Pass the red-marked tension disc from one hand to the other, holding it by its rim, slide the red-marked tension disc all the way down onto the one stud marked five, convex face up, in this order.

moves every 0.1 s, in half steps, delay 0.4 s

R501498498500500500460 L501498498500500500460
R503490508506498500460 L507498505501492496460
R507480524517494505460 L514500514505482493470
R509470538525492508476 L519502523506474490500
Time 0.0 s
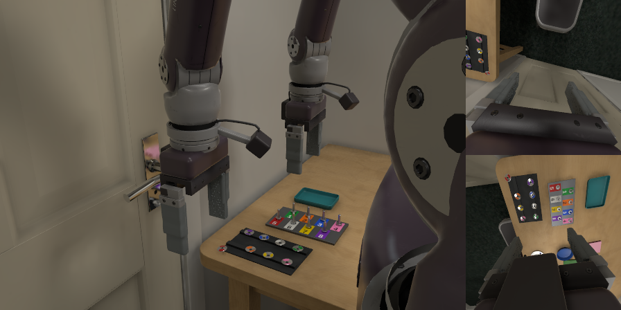C522 R538588459500600500547500588094e552469430 L491584385500600499452499412094e508470347

R508464544529490507500 L523500529508470486500
R504458545530490510500 L525498534509466484500
R497454540532488513500 L525498536511466483500
R493450534531486514500 L524498537511466483500
R489448528528486516500 L522496537509468482500
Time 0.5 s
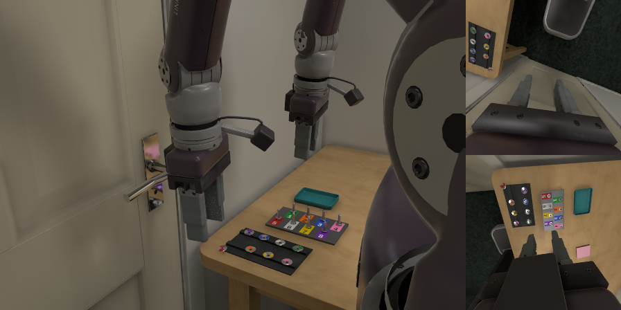C522 R539583467496599516543487589034e555465428 L494584390507600503468505405046e508472348

R485446522525486519500 L521494539509468482500
R480446513522484520500 L522492541509468482500
R477444504522482521500 L522490543510468480500
R475442497521482523500 L520488542510468480500
R473442487516480524500 L517486543510468480500
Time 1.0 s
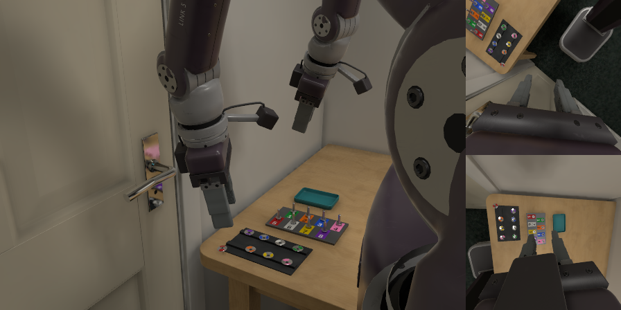C522 R537570477479589540535468588034e560457423 L501584401520597515501515401046e508475350

R470442479515480523500 L516484545511468478500
R468442472514480525500 L516482547511470478500
R468442466511478526500 L514482546511470478500
R471442458509476527500 L512480546511470478500
R472442450507476526500 L510478545511470477500
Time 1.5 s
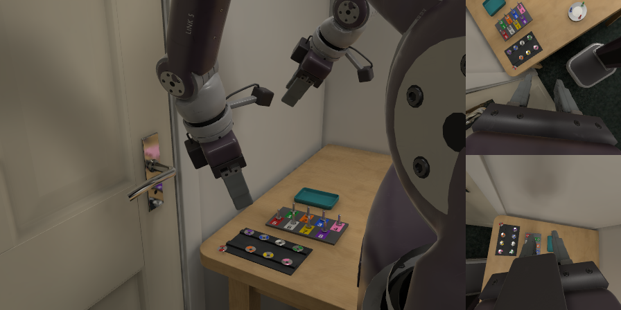C522 R531556476457576549528460587034e565451419 L506582412529592528530519406046e508477352

R473444444505476526500 L509476547511470477500
R475446438502476527500e513484488 L507474548511470477500
R477446433499474525500 L504474545511472477500
R481446428497474525500 L501472546513472477500
R485450423497474525500 L501470546514472475500
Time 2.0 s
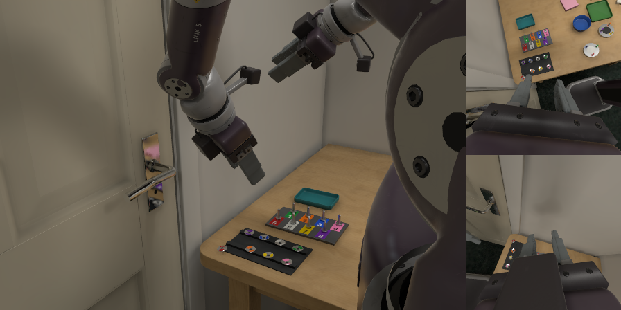C522 R522541466432559544519457588034e569445413 L509577425537582544558517420046e507480353

R487450419494472526500e514492480 L499468545512472475500
R490452423493474523500e513496477 L499468540511474477500
R494458429493476519500e512498475 L497470535511478478500e502504501
R499470448495482513500e506500491 L497476525509484484500e499508504
R501486477e504500501 L498490510
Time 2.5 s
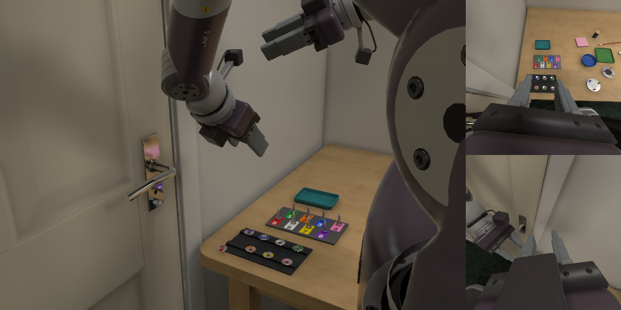C522 R516526445411540523507462592034e574440405 L510570439540567563581507442046e507484355

Re500504504
R499500497
hold
hold
hold
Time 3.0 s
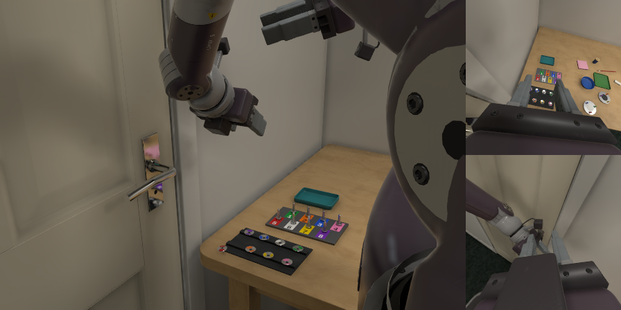C522 R516520435406532510499466594034e575439401 L510566445539559571588500452046e507486355

R502496494 L500496494
R502496494 L503496493
L502496494
hold
R501498496
Re500502504 Le497500503
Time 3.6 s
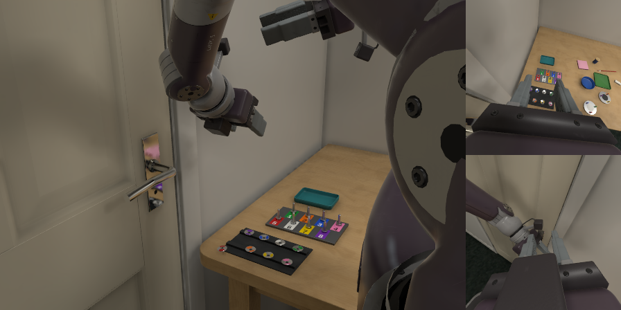C522 R516520435406532510499466594034e575439401 L510565445539559571588500452046e507485355

R501502496 L501502496
R501510496e499514502 L501510496e497512501
R501520496e502526501 L501520496e498526499
R501530496e501534498 L501530496e498536499
R501538498e501544498 L501538498e500544500
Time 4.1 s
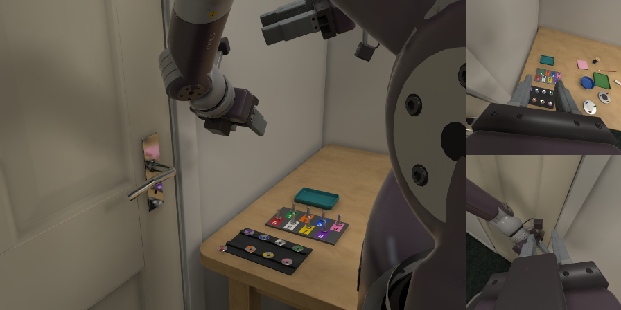C522 R516520434406532510499466594034e576439401 L510565445539559571588500452046e507485355

R501546498e500552500 L501546498e500552500
R500554496e499556508 L501552498e499556502
R501558496e497556514 L501556496e499556504
R501550496e500552506 L501550496e499552502
R501544496e499548502 L501546496e500550500
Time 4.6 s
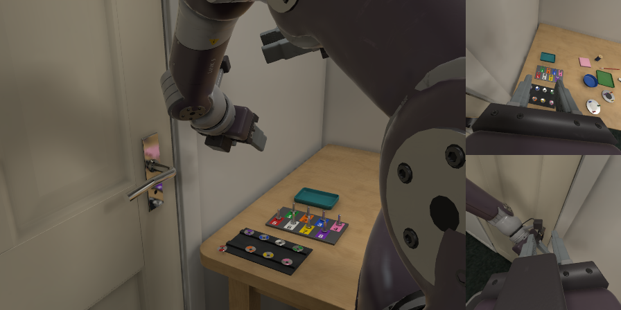C522 R516530435406532510499466594034e576449401 L510575445539559571588500452046e507495355

R501542496e499546502 L501542496e499548502
R501540496e500546500 L500540496e499544502
R501540498e501546498 L499540497e499544502
R501544498e499548504 L501544498e499548502
R501542496e499546502 L501542496e500546500
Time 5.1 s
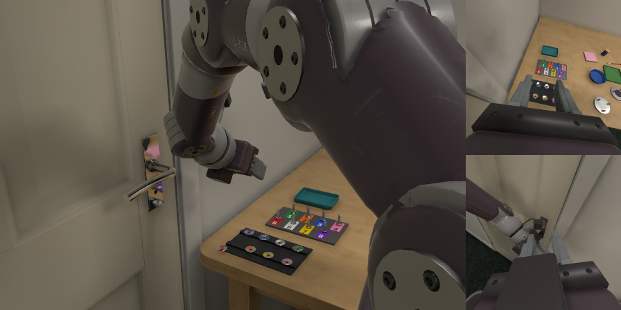C522 R516544434406532510499466594034e575462403 L510589445539559571588500452046e507509355

R501540496e500544500 L501540496e500544500
R501538496e500544500 L501538498e500544500
R500542496e499546504 L501542498e499546502
R499542497e499546502 L501540496e499544502
R501540498e500546500 L501540496e500544500
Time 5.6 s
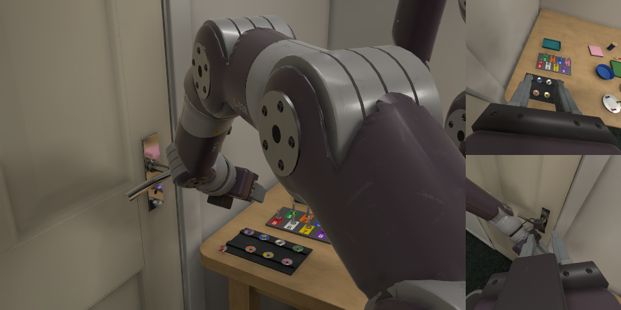C522 R516555435406532510499466594034e575472403 L510600445539559571588500452046e507518355

R501540496e502546501 L501540498e500544500
R501542496e501546503 L501542498e499546502
R501542498e499546502 L501542496e499546502
R501536498e501542496 L501538496e500542500
R501528496e503536488 L501528498e501534498
